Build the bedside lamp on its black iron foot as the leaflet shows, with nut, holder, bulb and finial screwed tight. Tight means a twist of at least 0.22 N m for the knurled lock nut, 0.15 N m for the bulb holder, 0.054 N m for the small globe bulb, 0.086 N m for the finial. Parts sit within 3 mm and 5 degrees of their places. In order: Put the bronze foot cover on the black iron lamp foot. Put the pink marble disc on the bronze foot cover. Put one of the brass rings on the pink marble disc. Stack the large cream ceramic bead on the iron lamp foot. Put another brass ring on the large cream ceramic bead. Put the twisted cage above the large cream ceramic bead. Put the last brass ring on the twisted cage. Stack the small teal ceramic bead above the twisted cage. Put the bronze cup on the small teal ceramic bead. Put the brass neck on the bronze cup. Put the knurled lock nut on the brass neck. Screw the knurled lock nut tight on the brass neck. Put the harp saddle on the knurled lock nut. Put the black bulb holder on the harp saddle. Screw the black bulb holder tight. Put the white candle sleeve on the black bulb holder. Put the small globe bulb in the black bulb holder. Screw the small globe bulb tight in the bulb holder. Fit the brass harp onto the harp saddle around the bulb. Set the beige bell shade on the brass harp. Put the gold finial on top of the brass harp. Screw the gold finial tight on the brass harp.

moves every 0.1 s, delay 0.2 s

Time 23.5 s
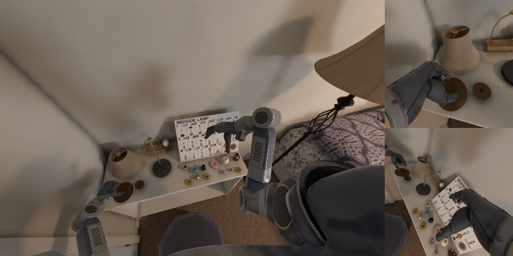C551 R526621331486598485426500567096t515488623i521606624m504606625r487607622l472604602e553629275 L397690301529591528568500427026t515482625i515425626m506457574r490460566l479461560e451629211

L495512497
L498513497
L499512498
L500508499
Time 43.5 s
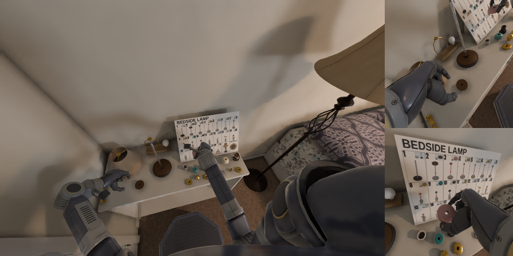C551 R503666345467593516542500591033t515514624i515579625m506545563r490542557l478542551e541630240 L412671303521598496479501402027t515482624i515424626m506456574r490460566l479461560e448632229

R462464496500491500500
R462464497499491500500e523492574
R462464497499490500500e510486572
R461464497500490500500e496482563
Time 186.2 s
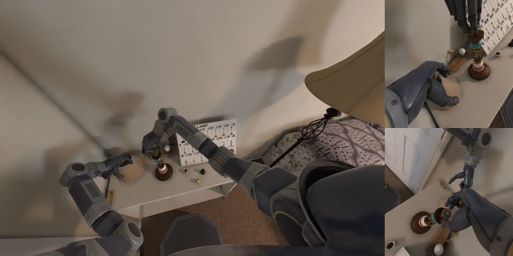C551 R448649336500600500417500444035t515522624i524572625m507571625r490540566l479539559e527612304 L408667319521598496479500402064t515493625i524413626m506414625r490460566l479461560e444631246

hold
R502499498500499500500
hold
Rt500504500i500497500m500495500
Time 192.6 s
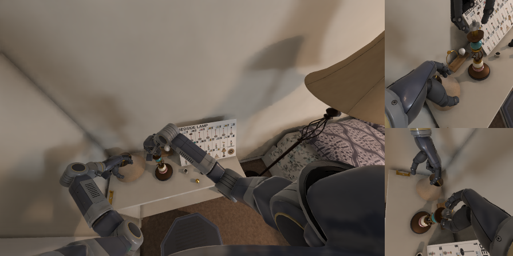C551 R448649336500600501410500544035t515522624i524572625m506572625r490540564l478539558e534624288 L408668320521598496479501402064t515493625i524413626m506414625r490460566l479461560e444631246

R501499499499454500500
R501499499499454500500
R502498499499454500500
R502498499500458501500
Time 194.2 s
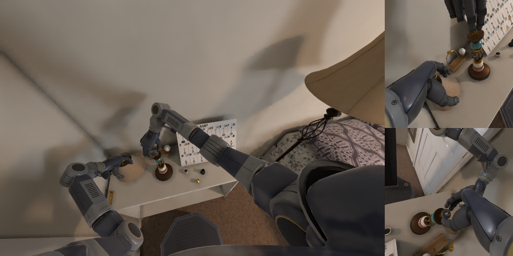C551 R448649336500600500439500421026t516525624i524567625m506566625r490540566l479539560e519601310 L408668319521598496479500402064t515493625i524413626m506414625r490460566l479461560e444631246

Ri500495500
Ri500497500
Rt500506499i499499499m500497499
Rt501509499i499498499m500495499r500500497l500500498
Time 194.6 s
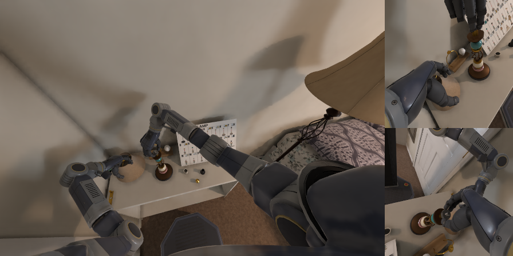C551 R448649336500600500439500421024t515524625i524562626m506564626r490540566l479539560e519601310 L408667319521598496479501402064t515493625i524413626m506414625r490460566l479461560e444631246

Rt501507499m500496499l500500497
Rt500507499i499496499
Rt500507498m499495498r500500497l501500497
hold
Rr500500497l501501498
Rr500500497l500500498
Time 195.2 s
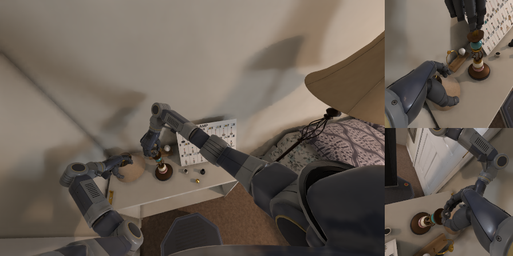C551 R448649336500600500439500421022t515526624i523562626m507563626r491540563l479539556e519601310 L408667319521598496479500402064t515493625i524413626m506414625r490460566l479461560e444631246

hold
Rr499501498l500500498
hold
R501499500500503500500
R501500500500519500500r500501498l500501499
R501500500501537500500
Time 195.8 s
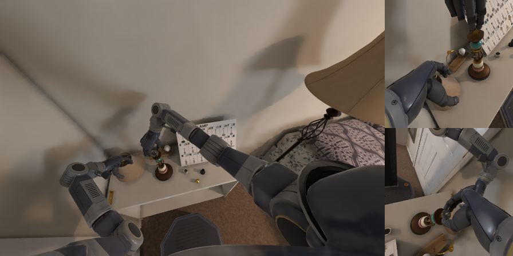C551 R448649336500600500439500421022t515526624i523562626m506563626r490541558l479540553e519601310 L408667319521598496479500402064t515493625i524413626m506414625r490460566l479461560e444631246

R502500500501545500500t500509498i499495498l500501499
R502500500500546500500t500510498m500495498r500501499l500501499
R501500500500546500500t501510498i499494498m500494498
R501500500500546500500t502510498m500493497r500501499
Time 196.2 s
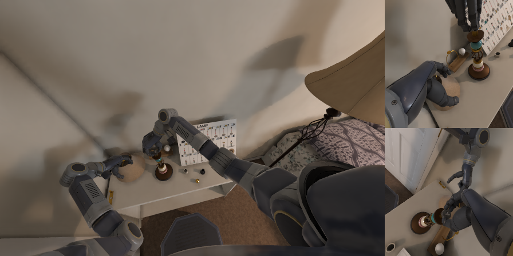C551 R448649336500600500407500464021t514526624i523562625m506563626r490541557l478541552e528613303 L408667320521598496479501402064t515493625i524413626m506414625r490460566l479461560e444631246

R502500500500546500500
R502500500500546500500
R502500500501546500500
R502500499501546499500
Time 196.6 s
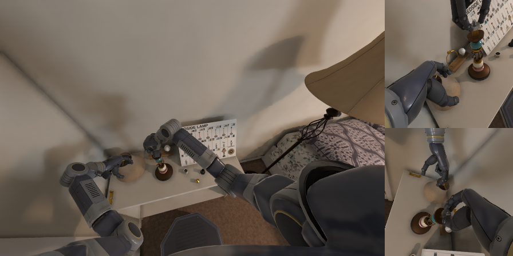C551 R448649336500600499405500533021t514527624i524562625m506563625r490542556l478541551e534623291 L408668320521598496479500402064t515493625i524413626m506414625r490460566l479461560e444631246

R503500499500546499500
R503500499500546500500
R503500499500546499500e477491505
R503500499500546499500
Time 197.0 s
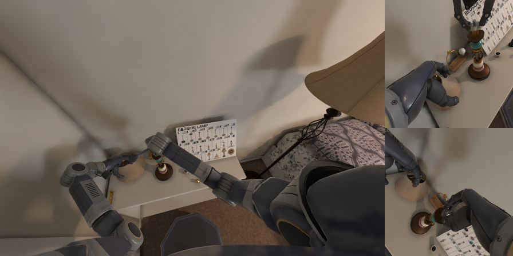C551 R448649336500600500441500581021t514527624i524562625m506564625r490542556l478541551e531625284 L408668320521598496479500402064t515493625i524413626m506414625r490460566l479461560e444631246

R503500499500546499500
R503500498500546499500
R503500498500546499500
R503499498500543499500
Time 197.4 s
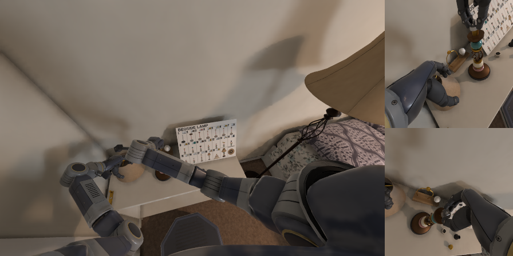C551 R448649337499600500516500599021t515527624i524562625m506563625r490542556l478541551e519621285 L408668320521598496479500402064t515493625i524413626m506414625r490460566l479461560e445631246

R503499497499527500500
R503499497499509500500
hold
hold
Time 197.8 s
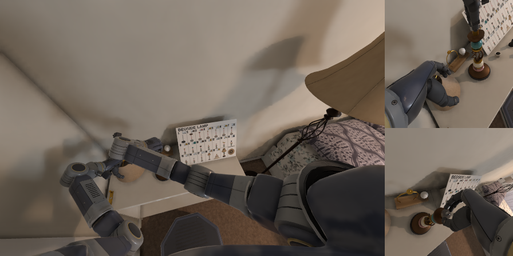C551 R449649336500600500561500579021t515527624i524562625m506563625r490542556l478541551e505612286 L408668319521598496479500402064t515493625i524413626m506414625r490460566l479461560e445631245

hold
R501500498t500506499i499496499m500496499
Rt500501500i500499500m500499500
Rt500499500i500501500m500501500
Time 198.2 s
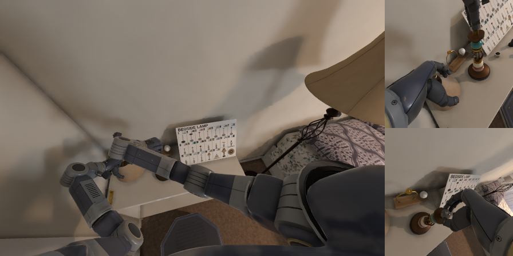C551 R449649336500600500561500579021t515527624i524562625m506563625r490542556l478541551e505611286 L408668319521598496479500402064t515493625i524413626m506414625r490460566l479461560e445631245

R502500498500497500500t500497500i500502500m500502500
R502500498500481500500t500496500i500503500m500504500
R501500499499463500500t500495500i500508500m500507500r500499501l500499501
R501500499499455500500t500498500i499508500r500497503l501498503
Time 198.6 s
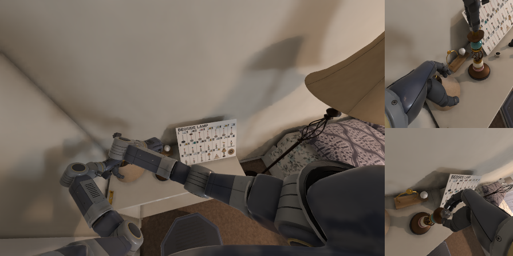C551 R449649336500600501557499582025t515524624i524565626m506565625r490542556l478541551e505612286 L408668319521598496479500402064t515493625i524413626m506414625r490460566l479461560e445631246

R501499499500454500500i499506500r500498506l501498505
R500499499500454501500i500502500m500502500
R500500499500454501500r500500503
R501500499500454500500i500499500r500500502l500500502
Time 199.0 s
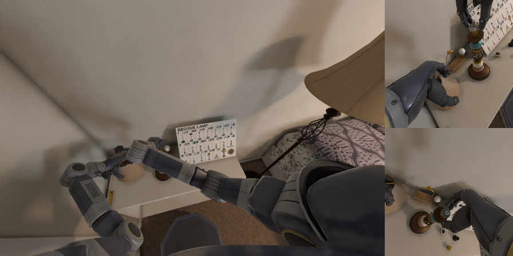C551 R448649336501600500494500600035t515521624i523573626m506571626r490540560l479539555e519621285 L408668320521598496479500402064t515493625i524413626m506414625r490460566l479461560e444631246

R501499499500454500500r500500502e523504504
R501499499500455501500r500500502l500500502
R501500499499455501500r500500502l500500502
R501500499499454501500r500500502
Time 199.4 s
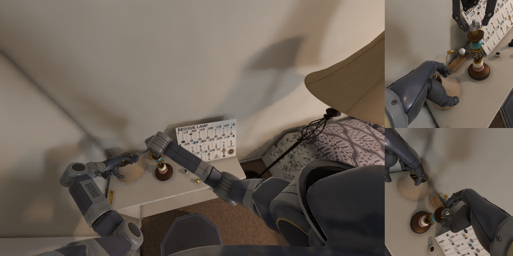C551 R448649336501600500437500578035t515521624i524572626m506572626r490540563l479539557e531625285 L408668320521598496479501402064t515493625i524413626m506414625r490460566l479461560e444631246

R501499500500454500500l500500502
R501499500500454500500r500500501
R501499499499454500500
R501499498499454500500
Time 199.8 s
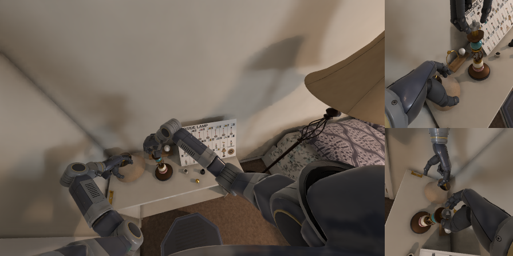C551 R448650336501600501402500520035t515521624i523572626m506572626r490540565l478539559e534622292 L408668320521598496479500402064t515493625i524413626m506414625r490460566l479461560e444631246

R501499498499454500500
R501499499499454500500
R501498499499458501500
R501498499500474501500
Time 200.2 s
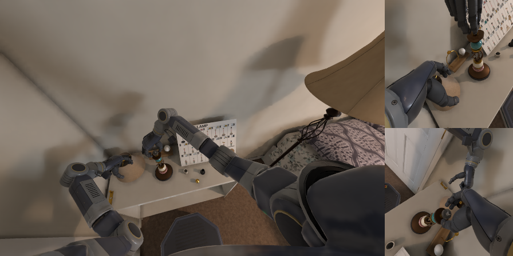C551 R448650336501600500417501444035t515521624i523572626m506572626r490540566l478539560e528611305 L408668319521598496479500402064t515493625i524413626m506414625r490460566l479461560e444631246

R502499499500491500500
hold
R502499499
Rt500504500i500495500m500495500
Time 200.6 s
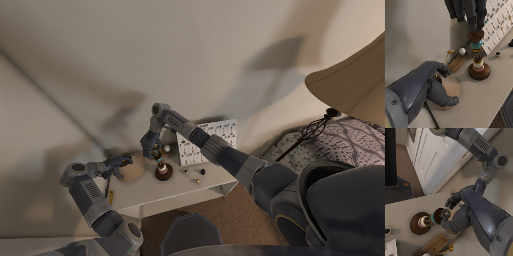C551 R448650336500600500439500421035t515521624i523572626m506572626r490540566l478539560e520601310 L408668319521598496479500402064t515493625i524413626m506414625r490460566l479461560e445631245

Rt500505500i500494500
Ri500494500m500494500
Rt499504500i500493500m500494500
Rt499499500i500494500m500494500
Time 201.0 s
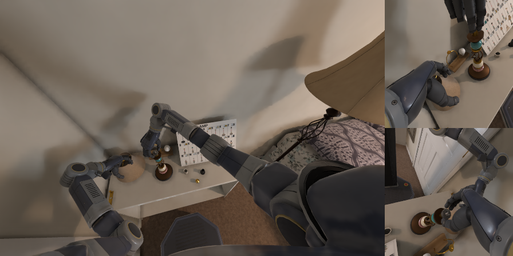C551 R448649336500600500439500421027t516525624i523567626m506568626r490540566l478539560e519601311 L408668319521598496479500402064t515493625i524413626m506414625r490460566l479461560e444631246

Ri500493500m500494500
Rt500503499i500497499m500499499
Rt501510498i500497498m500498498r500500499l501500498
Rt501514497i499496498m500497498r500500497l501500497
